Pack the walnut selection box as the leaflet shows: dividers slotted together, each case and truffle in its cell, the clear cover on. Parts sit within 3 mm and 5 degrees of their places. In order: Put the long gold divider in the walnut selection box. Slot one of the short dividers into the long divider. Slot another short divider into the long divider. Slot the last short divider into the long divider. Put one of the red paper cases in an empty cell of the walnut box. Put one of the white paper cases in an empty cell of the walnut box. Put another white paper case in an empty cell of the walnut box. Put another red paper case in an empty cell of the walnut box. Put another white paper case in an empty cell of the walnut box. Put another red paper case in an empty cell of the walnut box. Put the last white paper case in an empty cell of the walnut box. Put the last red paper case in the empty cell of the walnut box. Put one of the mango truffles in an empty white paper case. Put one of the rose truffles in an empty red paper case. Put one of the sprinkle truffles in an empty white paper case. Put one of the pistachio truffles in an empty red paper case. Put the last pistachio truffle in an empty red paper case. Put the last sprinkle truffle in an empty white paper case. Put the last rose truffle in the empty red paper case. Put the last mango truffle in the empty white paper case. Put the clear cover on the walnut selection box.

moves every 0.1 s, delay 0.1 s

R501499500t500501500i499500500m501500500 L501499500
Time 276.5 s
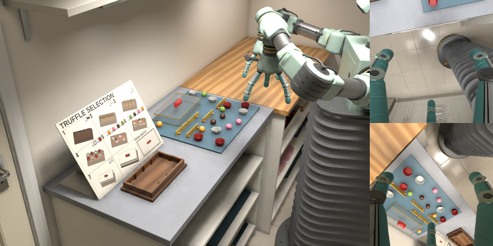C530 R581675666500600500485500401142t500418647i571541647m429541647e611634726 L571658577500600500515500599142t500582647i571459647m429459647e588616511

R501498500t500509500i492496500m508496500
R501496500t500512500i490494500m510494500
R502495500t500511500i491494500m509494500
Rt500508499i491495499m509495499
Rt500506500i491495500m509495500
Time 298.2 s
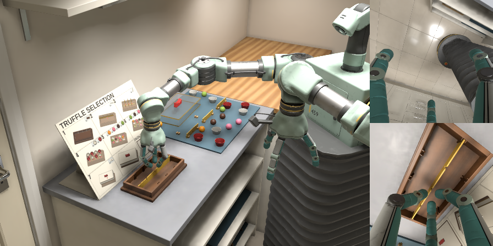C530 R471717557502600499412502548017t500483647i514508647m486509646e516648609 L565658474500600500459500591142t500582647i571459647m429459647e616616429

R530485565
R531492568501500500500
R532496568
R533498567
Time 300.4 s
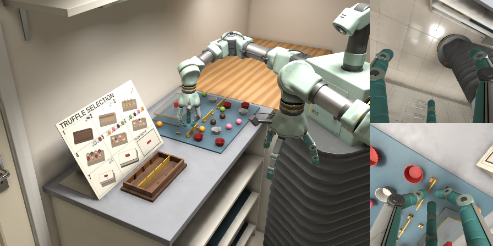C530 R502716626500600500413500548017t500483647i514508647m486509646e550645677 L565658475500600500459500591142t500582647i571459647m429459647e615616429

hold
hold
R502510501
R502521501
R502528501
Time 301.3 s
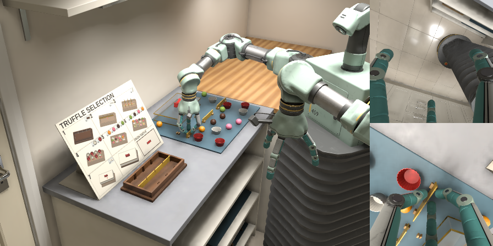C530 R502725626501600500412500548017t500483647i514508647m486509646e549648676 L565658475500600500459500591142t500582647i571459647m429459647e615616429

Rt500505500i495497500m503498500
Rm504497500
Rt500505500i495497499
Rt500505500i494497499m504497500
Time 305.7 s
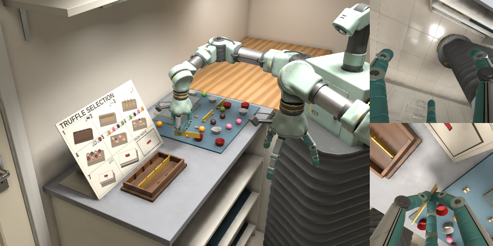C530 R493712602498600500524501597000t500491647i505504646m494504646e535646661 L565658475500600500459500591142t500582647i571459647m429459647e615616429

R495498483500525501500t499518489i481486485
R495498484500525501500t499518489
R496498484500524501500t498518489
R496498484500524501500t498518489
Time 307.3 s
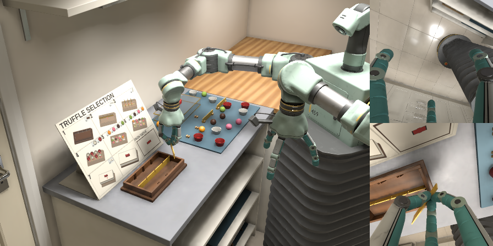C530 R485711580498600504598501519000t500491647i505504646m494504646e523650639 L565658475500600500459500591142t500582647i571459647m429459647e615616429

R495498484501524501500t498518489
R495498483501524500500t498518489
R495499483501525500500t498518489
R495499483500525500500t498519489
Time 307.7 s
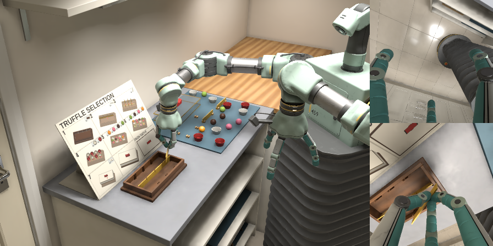C530 R483711575499600505600501491000t500491647i505504646m494504646e521651633 L565658475500600500459500591142t500582647i571459647m429459647e616616429

R495499484500525501500t498519489
R495499484500525500500t498519489i483485486
R495499484501524500500t498518489m516487487
R495498484501524500500t498519489
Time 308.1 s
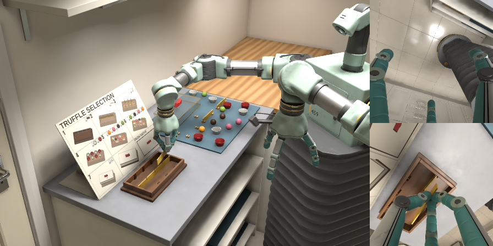C530 R481711569500600505593502463000t500491647i505504646m494504646e519653627 L565658475500600500459500591142t500582647i571459647m429459647e616616429

R495498484501524500500t498519489m517487487
R496498484500525500500t498519489
R495499484500525500500t498519489
R495499484500525501500t498519489
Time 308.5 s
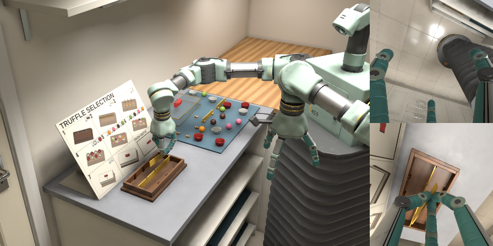C530 R479711564502600506579502438000t500491647i505504646m494504646e518654620 L565658475500600500459500591142t500582647i571459647m429459647e616616429

R495499484500525500500t498519489
R495499484501524500500t498519489
R495499484501524500500t498519489
R495499484501524500500t497519488
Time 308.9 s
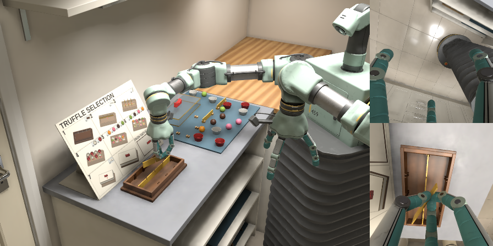C530 R477711558504600505558502419000t500491647i505504646m494504646e517655613 L566658475500600500459500591142t500582647i571459647m429459647e616616429

R495499484500525500500t497519488
R496500485500525500500t497519488
R495500485500525500500t497519488m516487487
R495500485500524500500t497519488
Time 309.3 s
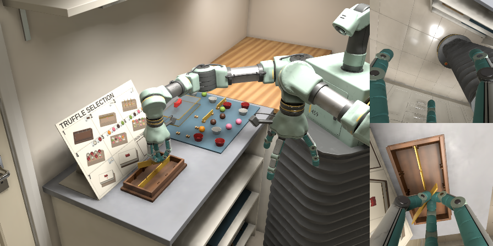C530 R475712553505600505533503406000t500491647i505504646m494504646e517655606 L566658475500600500459500591142t500582647i571459647m429459647e616616429

R495499485500524500500t497519488
R496500484500524500500t497519489
R496500485500524500500t497519489i484486487
R497500490500517500500t497519489
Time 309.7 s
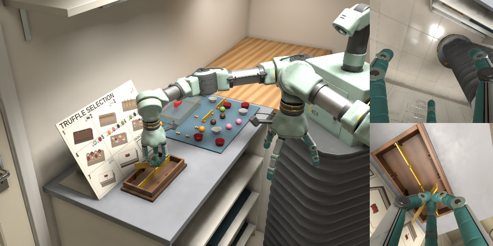C530 R473712548507600503505503400000t500491647i505504646m494504646e517656598 L566658475500600500459500591142t500582647i571459647m429459647e616616429

R499499495t497519488
Rt497519488
Rt497519489
Rt497519489
Rt497519489
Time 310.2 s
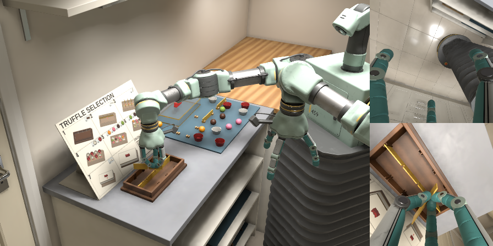C530 R472712545507600502494503400000t500491647i505504646m494504646e518656594 L566658475500600500459500591142t500582647i571459647m429459647e616616429

Rt497519489
Rt497519489i484485487
R502499502t497519489
Rt497519488
Rt497519489m517486487
Rt497519489
Rt497519488m516487487
Rt497519488
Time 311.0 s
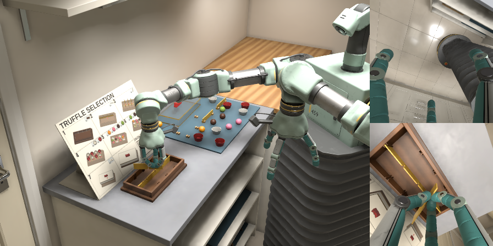C530 R472712546507600502494503400000t500491647i505504646m494504646e518656595 L566658475500600500459500591142t500582647i571459647m429459647e616616429

Rt497519488
R500499499500505500500t497519489
R498500494500512500500t497519489
R497501489500519499500t497519489
R496502486500523499500t497519488
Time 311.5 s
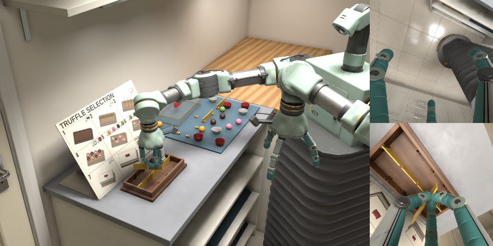C530 R471713544508600502487503401000t500491647i505504646m494504646e518656594 L566658475500600500459500591142t500582647i571459647m429459647e616616429

R496503486500525500500t497519488
R496505487500525500500t497519488
R498506491500520500500t497519489
R500504495500513500500t497519489
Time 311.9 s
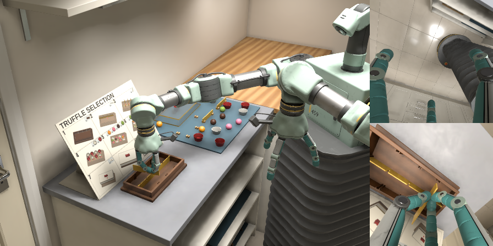C530 R469714539509600499460503408000t500491647i505504646m494504646e519656586 L566658475500600500459500591142t500582647i571459647m429459647e616616429

Rt497519489m516486488
Rt497519489
Rt497519489
Rt497519488
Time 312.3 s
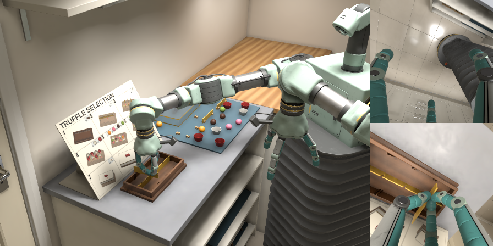C530 R469715538508600499453503412000t500491647i505504646m494503646e520657583 L566658475500600500459500591142t500582647i571459647m429459647e616616429

Rt497519488
Rt497519488
Rt497519488
R503498502t497519488
Rt497519488
Rt497519488
R503499502t497519489
Rt497519489
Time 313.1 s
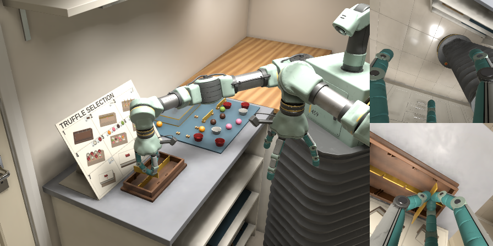C530 R469715539508600499453503412000t500491647i505503646m494503646e520657583 L566658475500600500459500591142t500582647i571459647m429459647e616616429

Rt497519489
R503499501t497519488
R503502501500499501500t497519488
R504505500499499502500t497519488e499501502
R504509501t497519489m515487488
R503509501t497519489
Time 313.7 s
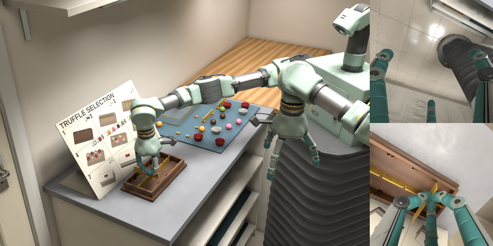C530 R469716538508600499453503412000t500491647i505503646m494503646e520658584 L566658475500600500459500591142t500582647i571459647m429459647e616616429

R501507503t497519489
R499504503t497519488m516486487
Rt497519488
R501500502501500501500t497519489m515486488
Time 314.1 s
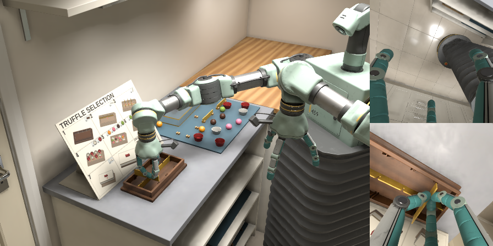C530 R469719539507600498454502411000t500491647i505503646m494503646e520658586 L566658475500600500459500591142t500582647i571459647m429459647e616616429

R502501502502500503500t497519489
R503502502503500505500t497519489
R504503501502500505500t497519488m515486487
R504503500t497519489
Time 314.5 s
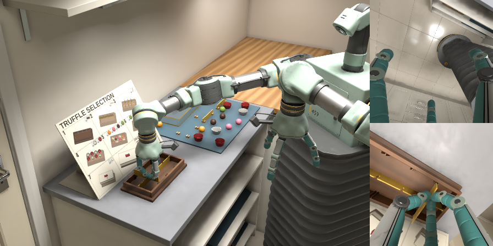C530 R469720538504600500454502411000t500491647i505503646m494503646e520659586 L566658474500600500459500591142t500582647i571459647m429459647e616616429

R504503500t497519489m515487488
R503504501t497519489m514487489
R502503501t497519488m514487488
Rt497519489
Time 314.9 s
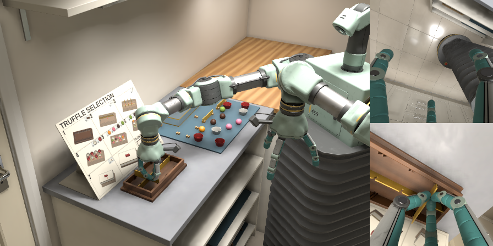C530 R470721538501600501454501411000t500491647i505503646m494503646e519660588 L565658475500600500459500591142t500582647i571459647m429459647e616616429

Rt497519489i484485486
Rt497519489m515486488
Rt497519489
Rt497519488
R502500502t497519488
R502503501501500499500t497519488m514487488
R502505501t497519489
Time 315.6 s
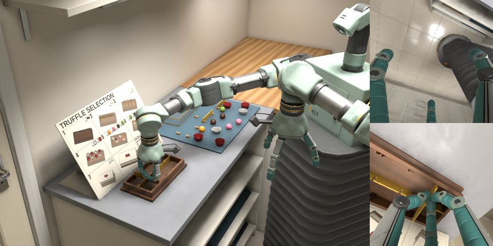C530 R470722538502600501454501411000t500491647i505503646m494503646e520661588 L566658475500600500459500591142t500582647i571459647m429459647e616616429

R502506501t497519489m514487489
R502506501t497519489
R502504502500499501500t497519489
R502502502t499510495i492492494m508493495
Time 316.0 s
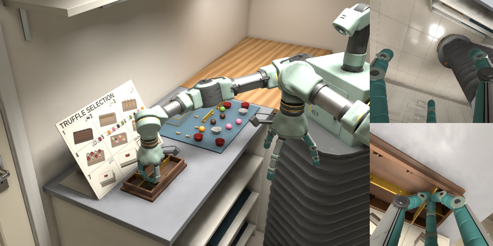C530 R470724538503600502454503411000t500491647i505503646m494503646e520662586 L566658475500600500459500591142t500582647i571459647m429459647e616616429

Rt500500499i499500500m501500500
Rt500498500i501501500m499501500
Rt500498500i502501500m498501500
Rt500497500i503501499m497501499
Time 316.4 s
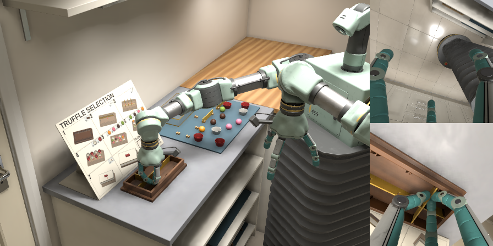C530 R470725538502600502454502411002t500489647i506505646m493505647e520662586 L566658475500600500459500591142t500582647i571459647m429459647e616616429

Rt500496500i506502500m495502500
Ri507502501m494503500
Ri507502501
Ri503501501m498501500
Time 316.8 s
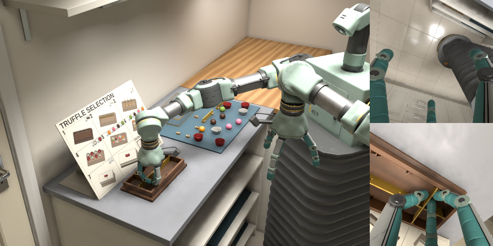C530 R470725538502600502454502411011t500485647i511507646m488507647e520662586 L566658475500600500459500591142t500582647i571459647m429459647e616616429

Ri503501501
Ri503501501
hold
Ri504501501
hold
Ri504501502
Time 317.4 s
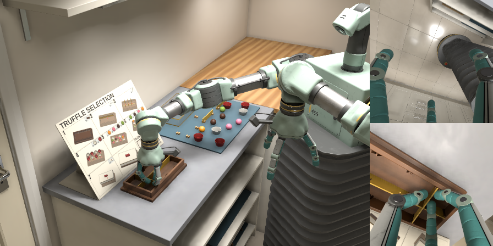C530 R469725538502600502454502411014t500484647i512507646m487508646e520662586 L566658475500600500459500591142t500582647i571459647m429459647e616616429

hold
R502497500i505501502
R502485500
R504471503i505502502
R509464518500494501500
R517466535500487501500t500499499i500501499m499501500
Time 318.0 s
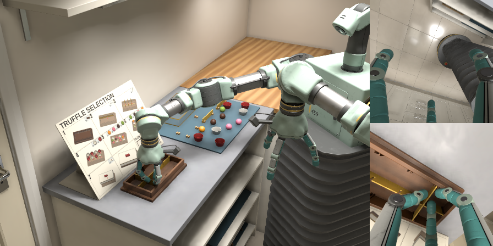C530 R470721538502600502454502411016t500484647i516508647m487508646e520660587 L565658475500600500459500591142t500582647i571459647m429459647e616616429

R524476552500482500500t500499500i498500499
R528485561500480500500t500499500m499501500
R530492565500479499500
R531496566500478499500
